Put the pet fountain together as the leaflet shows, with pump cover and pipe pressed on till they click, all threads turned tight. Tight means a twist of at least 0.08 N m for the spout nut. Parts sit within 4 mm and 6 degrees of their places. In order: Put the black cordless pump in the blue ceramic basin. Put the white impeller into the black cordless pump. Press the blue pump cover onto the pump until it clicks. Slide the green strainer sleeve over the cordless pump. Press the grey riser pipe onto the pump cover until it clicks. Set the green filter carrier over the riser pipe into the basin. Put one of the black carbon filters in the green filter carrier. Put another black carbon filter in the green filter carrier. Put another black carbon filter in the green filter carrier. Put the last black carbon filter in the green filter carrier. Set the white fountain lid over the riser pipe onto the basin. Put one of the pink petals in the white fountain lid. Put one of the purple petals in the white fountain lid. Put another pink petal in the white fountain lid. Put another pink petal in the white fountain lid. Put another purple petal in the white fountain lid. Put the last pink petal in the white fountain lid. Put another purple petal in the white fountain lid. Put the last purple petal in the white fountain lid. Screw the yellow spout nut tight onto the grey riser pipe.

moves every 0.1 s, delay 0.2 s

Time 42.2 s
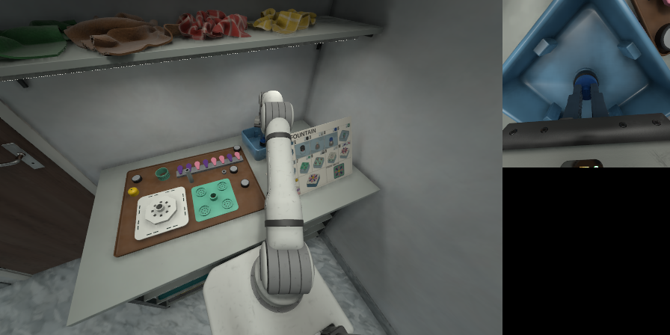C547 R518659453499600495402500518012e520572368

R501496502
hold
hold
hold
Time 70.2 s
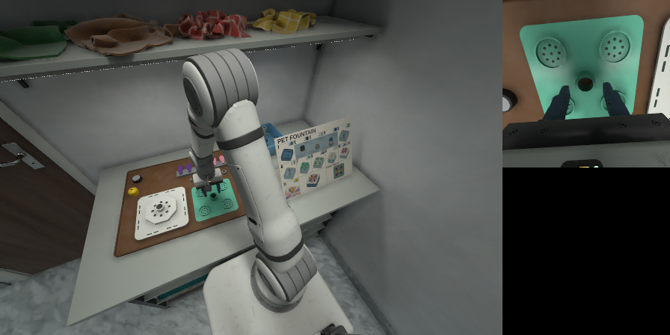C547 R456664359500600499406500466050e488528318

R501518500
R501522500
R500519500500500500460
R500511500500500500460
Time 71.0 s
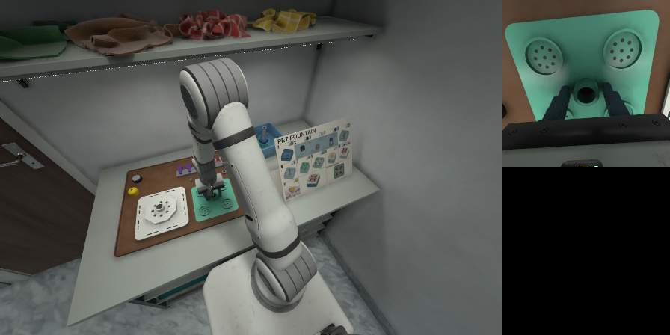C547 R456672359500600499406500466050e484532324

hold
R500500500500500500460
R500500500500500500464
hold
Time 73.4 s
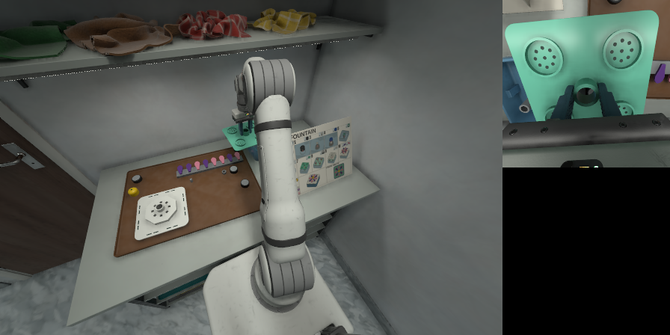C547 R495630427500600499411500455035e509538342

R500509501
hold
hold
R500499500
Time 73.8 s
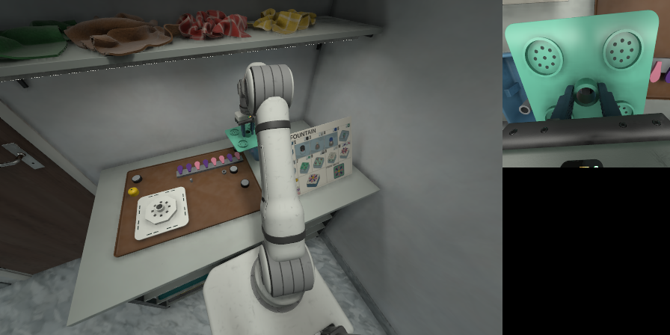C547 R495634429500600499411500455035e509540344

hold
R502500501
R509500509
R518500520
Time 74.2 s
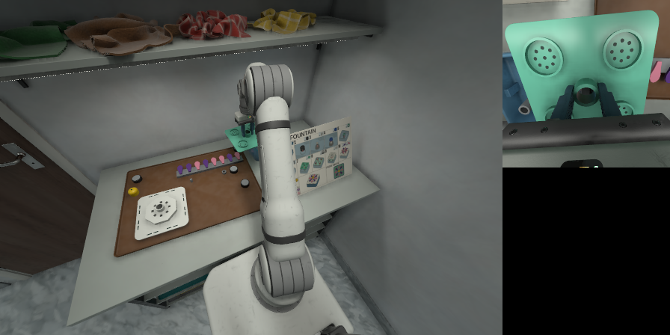C547 R495634429500600499411500454035e509540344

R528501532
R535502539
R538502542
R536503540
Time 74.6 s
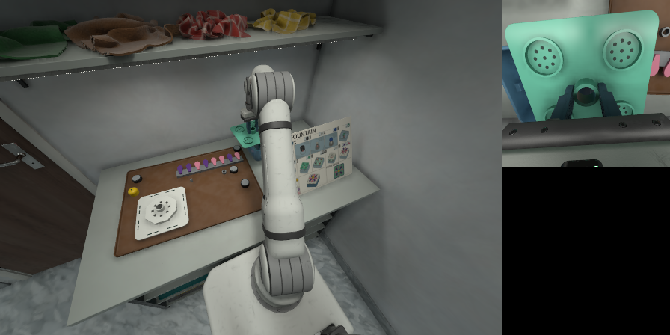C547 R504635438500600499411500454035e512545349

R527504531
R518505520
R509506510
R504509503
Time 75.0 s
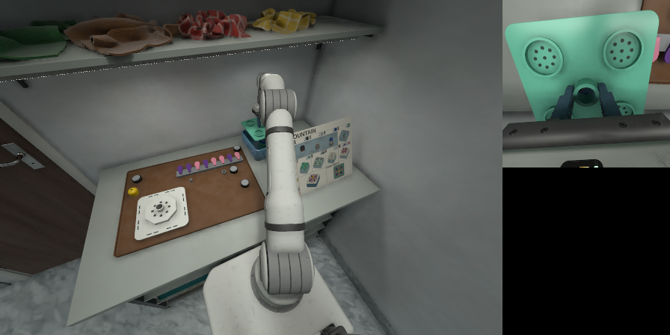C547 R516637453500600499411499454035e518560361

R500512500
R500516499
R500522500
R500528500
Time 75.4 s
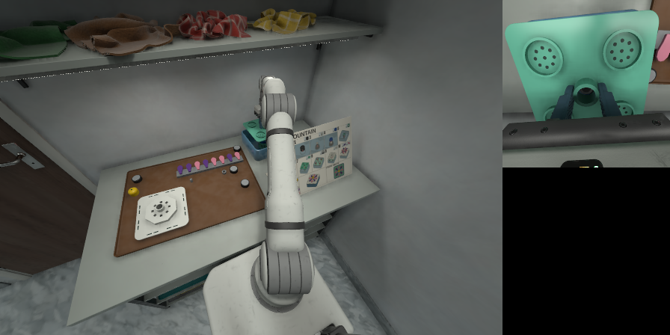C547 R518641455500600500411500455035e519564363

R500525499
R500519499
R500515500
R500516500
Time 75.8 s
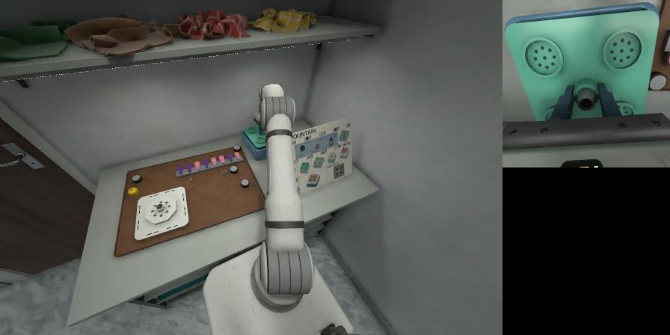C547 R518652454500600499411500455035e519567365

R500516500
R500514499
R500509499
hold
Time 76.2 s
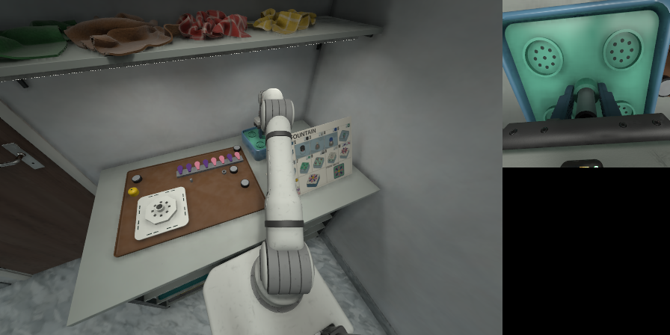C547 R518658455500600499411500455035e519569366

hold
R500500500500500500515
hold
hold
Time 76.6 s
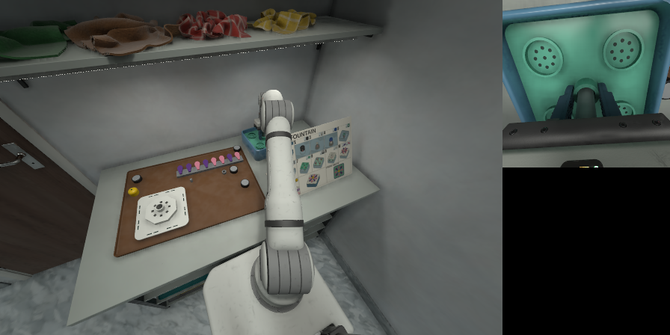C547 R518659454500600499411499455035e519570367

R500500500
R500500500
hold
R500498500
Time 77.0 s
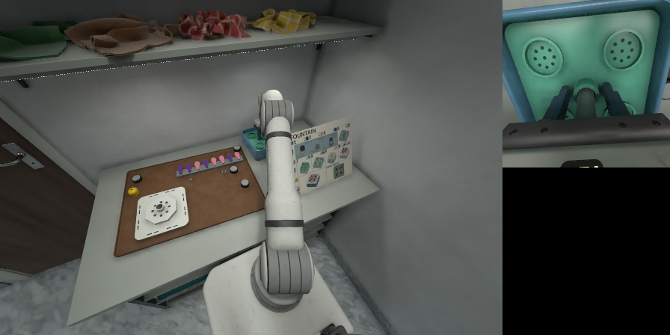C547 R518660454500600499411499455050e519570367

R500487500
R500473500
R500456500
R499446499
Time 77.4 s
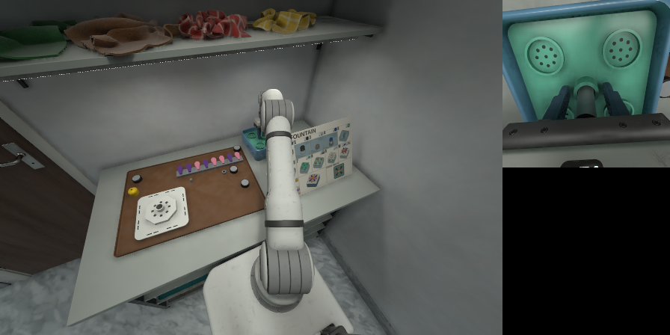C547 R518656454500600499411499455050e519570366

R493441497
R485444494500499500507
R470456488501497500500
R457470482501496500500
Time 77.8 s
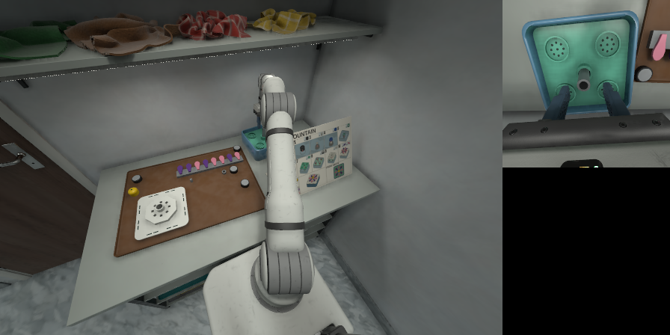C547 R516635454500600499411500454050e519563363

R445484477501495501500
R439493475501494501500
R437501474502494501500
R437504474502494501500
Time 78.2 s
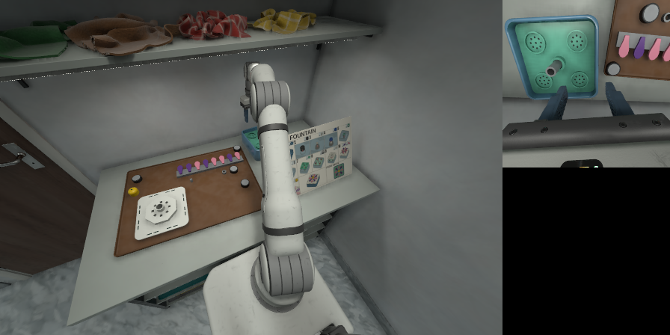C547 R498624447499600501414500449057e512552356

R437507474501494502500
R437508475501494502500
R437510474501494502500
R438510474502494502500
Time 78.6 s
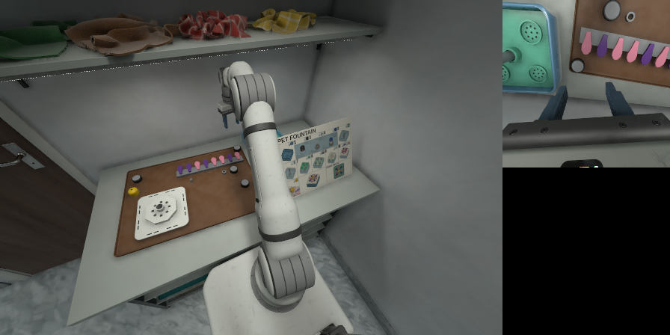C547 R472626436498600503419500442057e501546348

R438511474502494502500
R438512475501495501500
R438513474501495501500
R438513475501494502500
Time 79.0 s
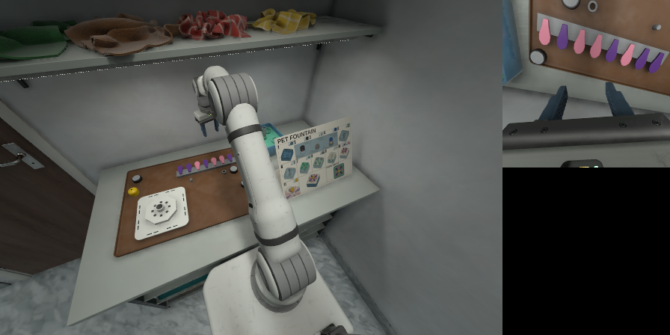C547 R443631424495600506424500435057e487545342

R439514474501494502500
R438515474501494502500
R438515474501494502500
R438515475502494502500
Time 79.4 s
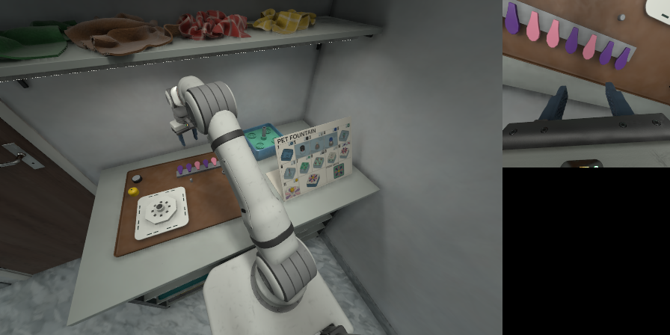C547 R421636415493600506429500430057e478547339

R439515475502495502500
R439516474501495502500
R439517474501494502500
R439519475501494502500
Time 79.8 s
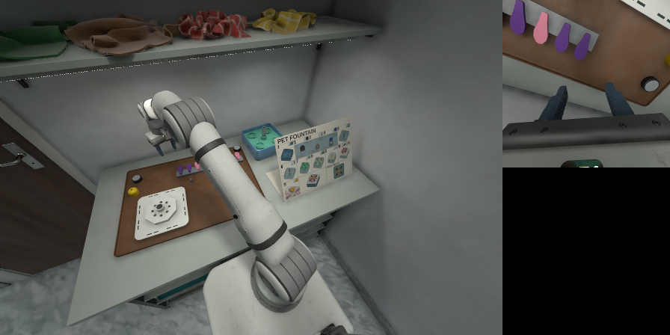C547 R393643403490599508435500424057e462557335

R439520475501494502500
R441522475501495502500
R447525478501495502500
R456527481501496502500
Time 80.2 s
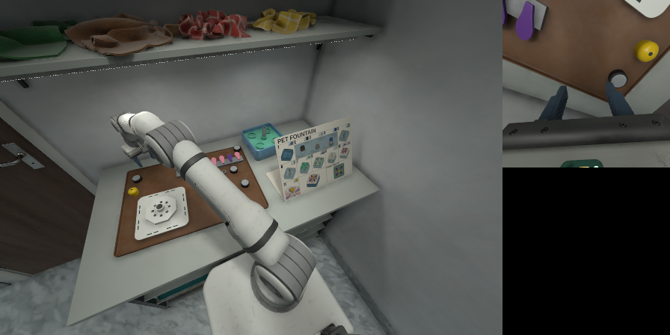C547 R371650394488599508441500419057e451568333

R471527488
R485524494500499501500
R495517498
R499510500
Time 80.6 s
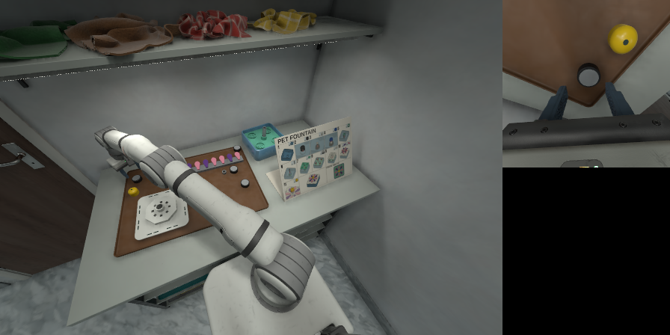C547 R355661387486599509445500416057e440587331

hold
hold
R500499500
hold
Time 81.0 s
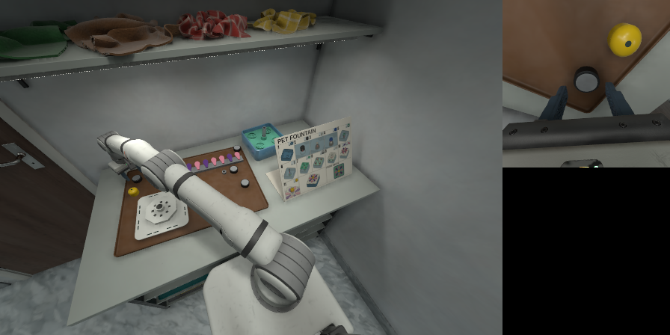C547 R354665387486599509445499416057e439591331

R500501499
R500507499
R500513499
R500515499
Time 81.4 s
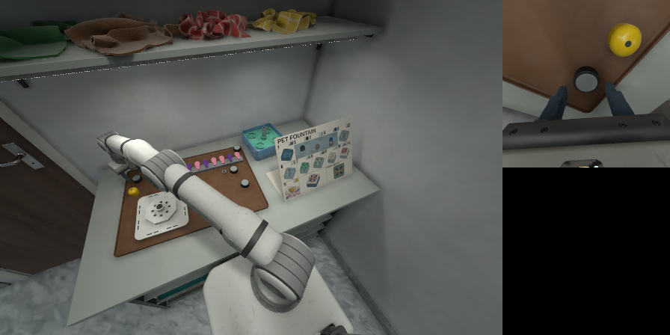C547 R354666387486599509445499416057e439591331

R500513500500500500482
R500508500
hold
hold
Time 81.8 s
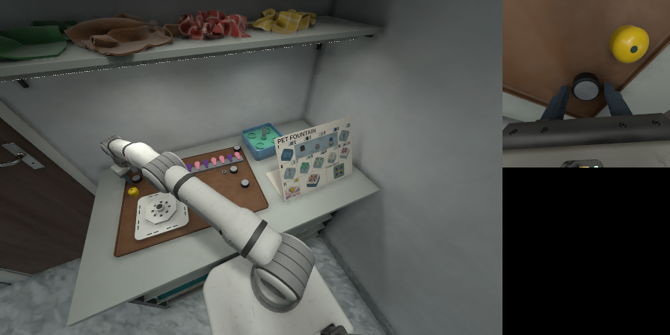C547 R354671386486599508445499416049e439593331

R501497500
R502488501
R507477503
R520471510500499500500
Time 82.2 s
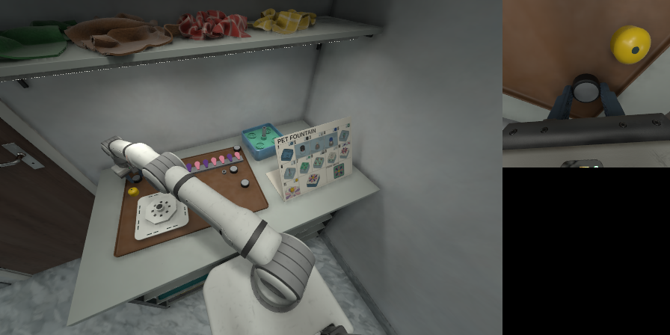C547 R355670387486599508445499416041e439593331

R535471518500498500500
R549475525500498500500
R557480528500498500500
R560483530500498500500
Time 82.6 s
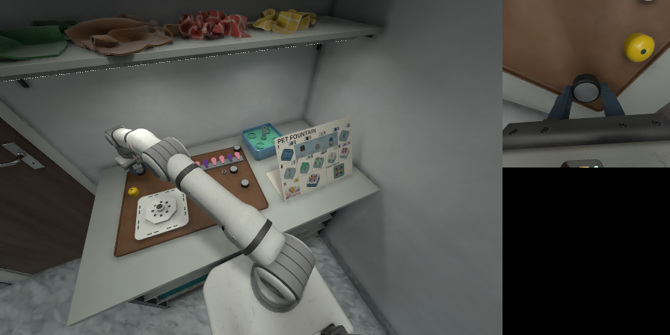C547 R364660392485599508447499415041e444581332

R561486531500498500500
R561487531500498500500
R561488531500498499500
R561489531500498499500
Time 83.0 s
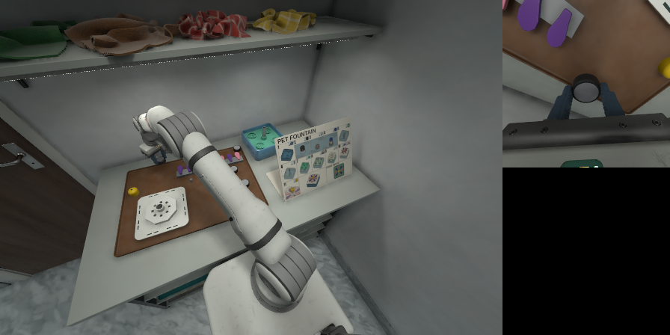C547 R389654404485598508449499414041e458564337

R561490531500498499500
R562490531500498500500
R562490531500498500500
R561491531500498500500
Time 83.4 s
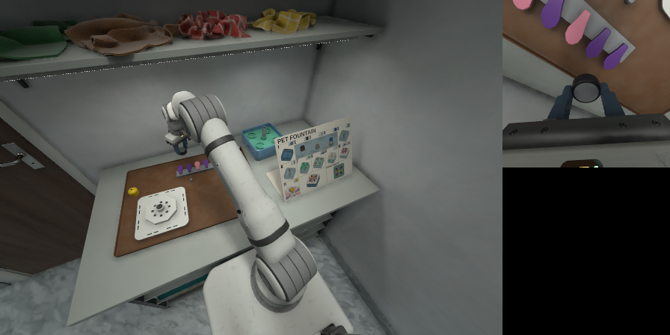C547 R417649418485599507452499412041e475554343

R561491530500498499500
R561492530500498499500
R562492531501498499500
R562493531501498500500
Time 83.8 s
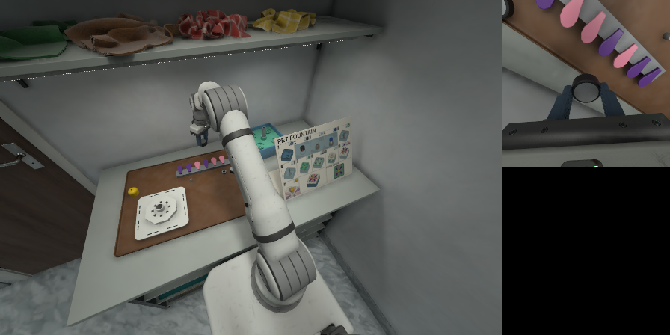C547 R439645429485599507455499411041e484552347

R562493531500498500500
R561494531500498500500
R561495531500498499500
R561497531500498499500
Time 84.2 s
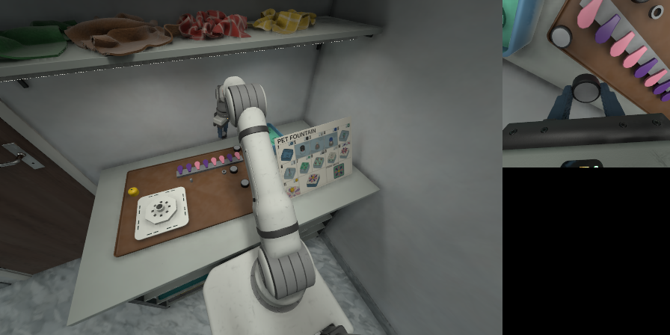C547 R467642444484598507458499409041e499555355

R560499530500498500500
R555505528
R546510523501499500500
R530517514
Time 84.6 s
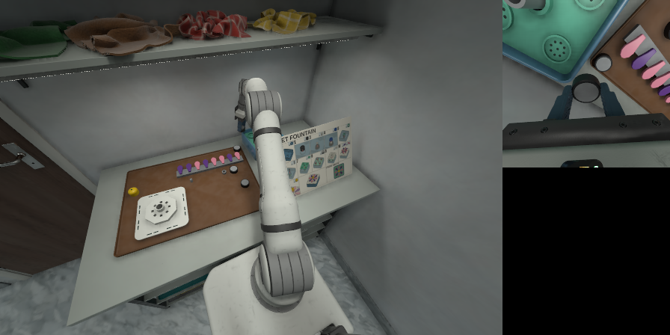C547 R489642455484598506460499408041e508560361

R515520507500499499500
R505516502
R501509501
R500503500
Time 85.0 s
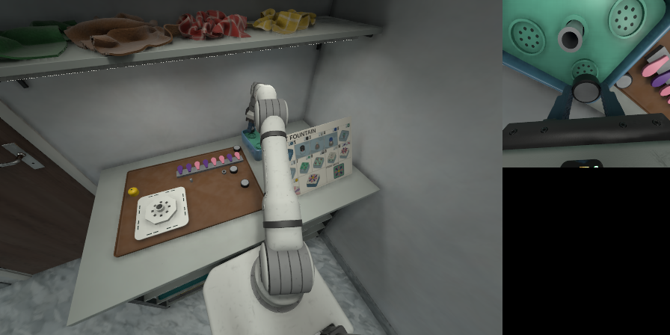C547 R499649460484599506461499408041e515569366

R500501500
hold
hold
hold
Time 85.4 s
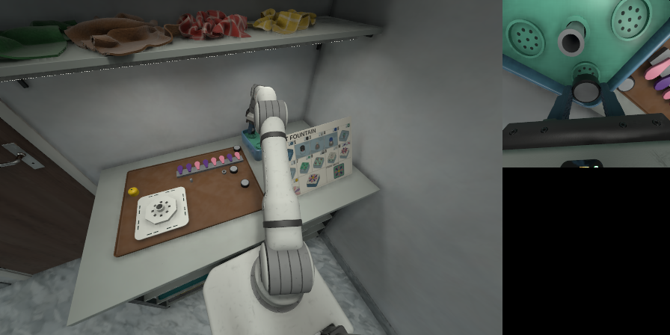C547 R500650461484599506461499408041e515570367

hold
R502506499
R503512498
R503515498
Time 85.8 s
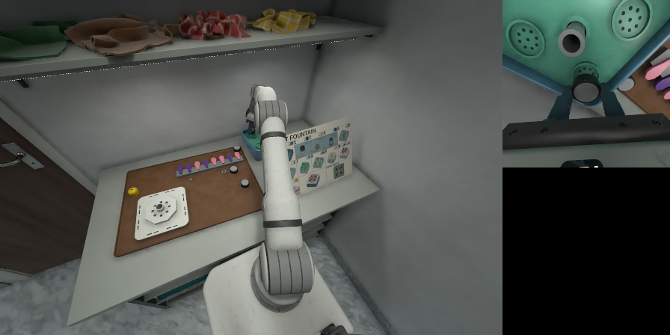C547 R500650461484599506461499408041e515570367

R501514499
R500514500
R500513500
R500510500
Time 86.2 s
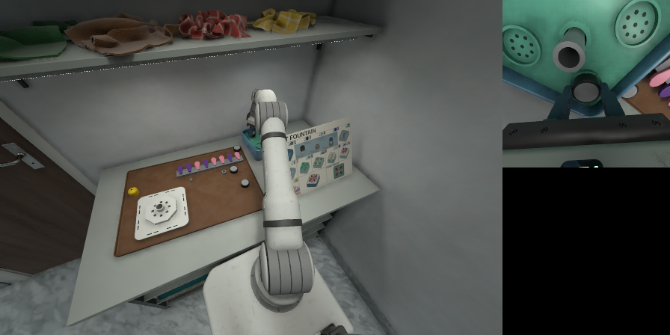C547 R501656460484599506461499408041e515571367

hold
hold
R500504500
R500500500500500500516
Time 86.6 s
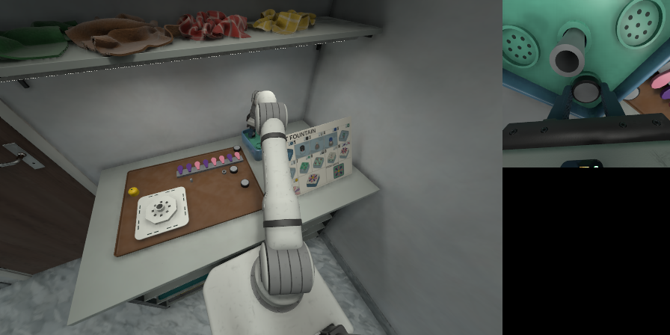C547 R500657461484599507461500408041e515572368

R500499500
hold
hold
hold
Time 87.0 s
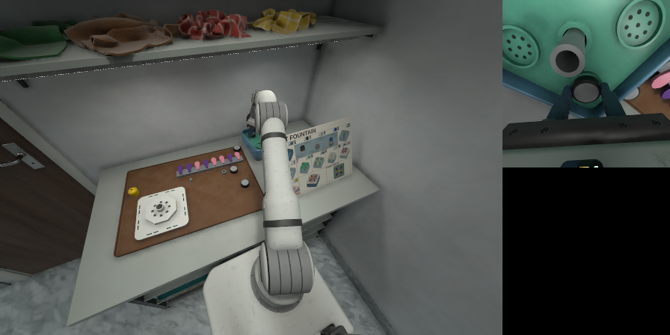C547 R500657460484599507461500408052e515572368

hold
R500497499
R500487499
R498476498500502500500
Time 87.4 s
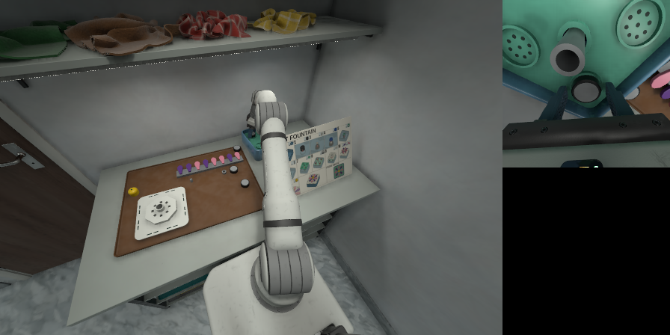C547 R500657460484599506461500408057e515572368

R492470494500508501500
R482471488501516502500
R470480480502526503500
R461491474503534503500
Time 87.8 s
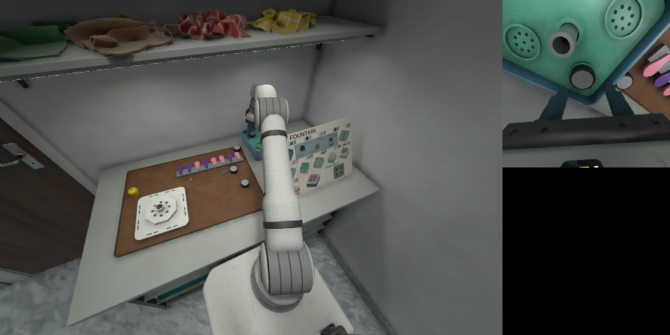C547 R498648458484598508454499411057e515567365

R460507472503536503500
R465520476503532503500
R476534484501522502500
R487542491501513501500
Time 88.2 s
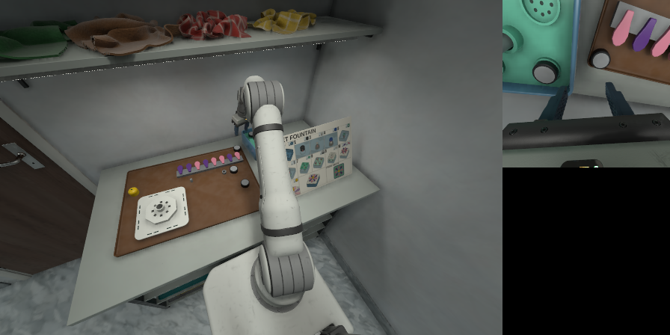C547 R484647449486597519420500440057e508552355

R495540496
R499530498
R500518499
R500509500
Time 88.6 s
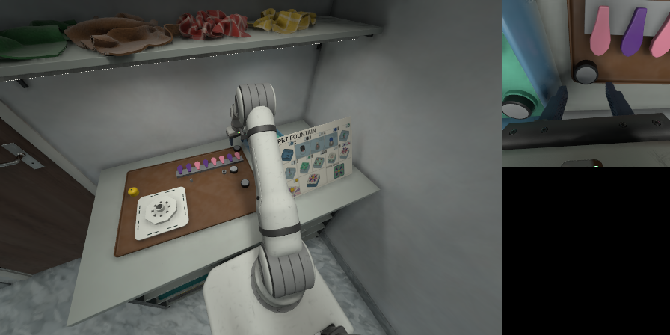C547 R478662445489597523411500454057e503554355

R500503500
hold
hold
R500506500
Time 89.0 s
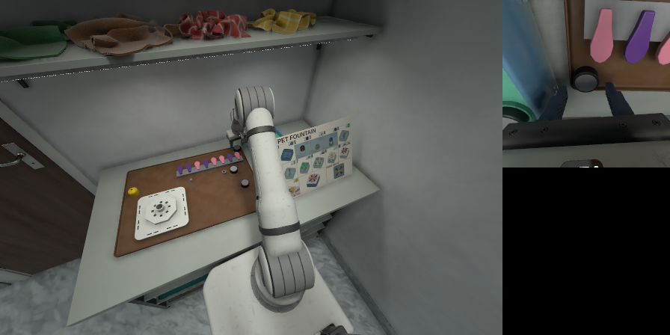C547 R478666445488597523411500454057e502556357

R500512500
R500515500
R500511500500500500482
R500506500
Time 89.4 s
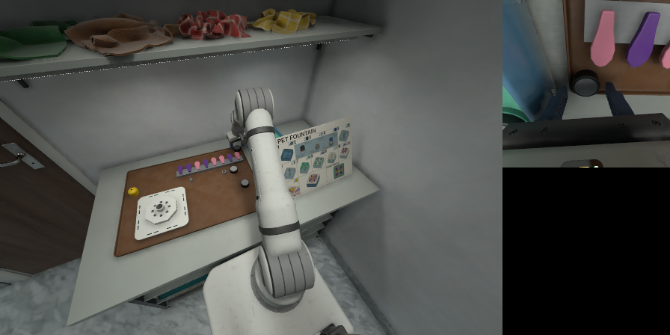C547 R478670445488597523411500454057e502558358

R500502500
hold
R500498499
R500487500
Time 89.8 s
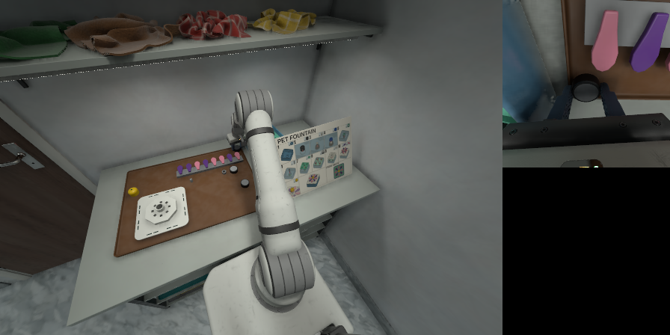C547 R478671445489597523411500454041e502559359

R501472500
R504454500500502500500
R510443501500504500500
R525442503500509500500
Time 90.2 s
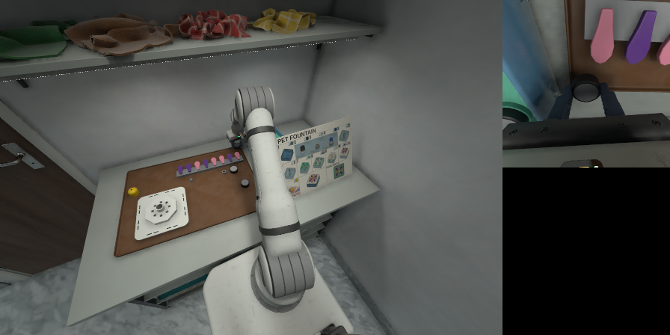C547 R479664445489597523411500454041e502556357

R541449503500514500500
R555460504500519500500
R563469505500522500500
R568478506500524500500
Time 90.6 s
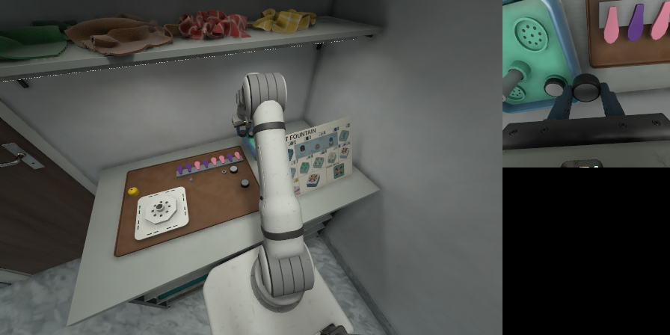C547 R491642446492597524405500468041e508546350

R570485506500524500500
R568493505500523500500
R562503505500522500500
R546519503500516499500
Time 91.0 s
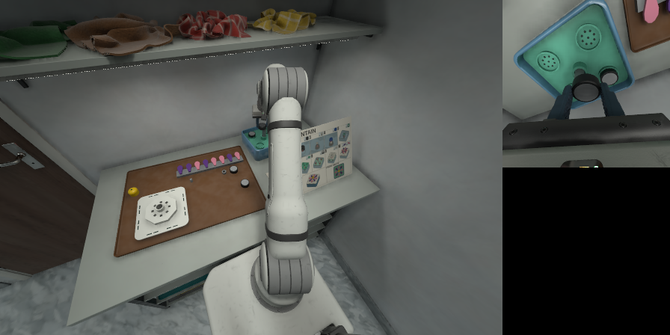C547 R518634448500597526400500501041e518542347

R530532502500510499500
R514536501500505500500
R505531500500502500500
R500521500
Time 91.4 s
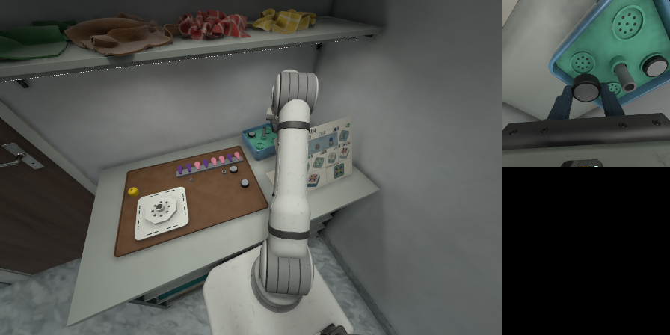C547 R535642450505597525402500521041e526545350

R499511500
hold
hold
hold
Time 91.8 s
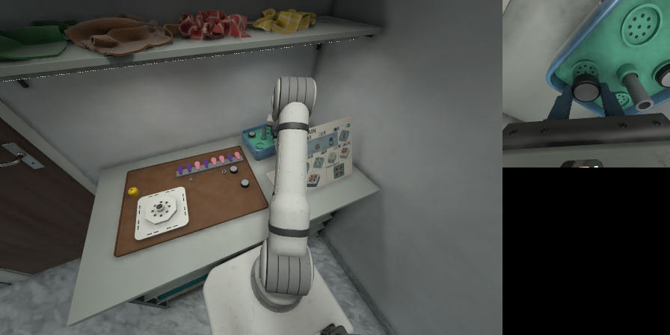C547 R536650450506597525403500522041e526549353

hold
R499506497
R499513495
R499515496
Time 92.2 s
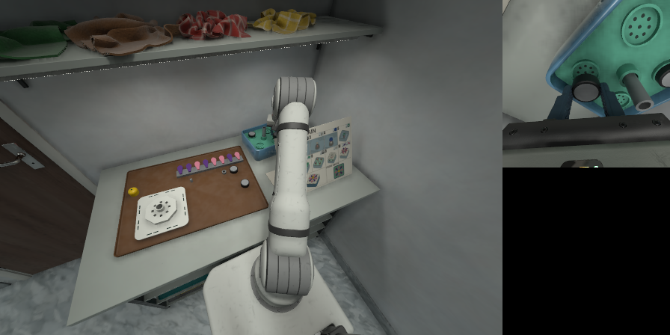C547 R536650450506597525402500522041e526549353

R499513499
R500512500
R500513499
R500509499
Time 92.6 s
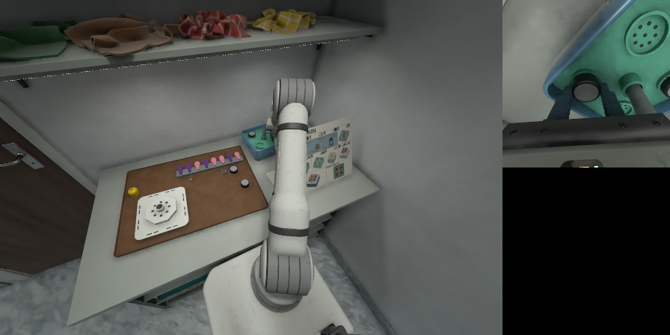C547 R535656449506597525402500522041e526551355

hold
hold
R500502499
R500499499499500500516
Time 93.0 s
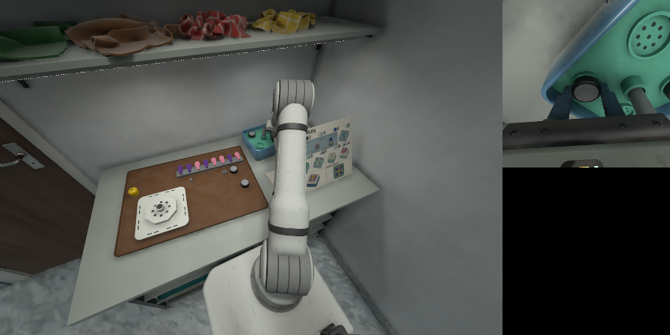C547 R535657449506596526402500522041e526551355

hold
R500498499
hold
R500499500
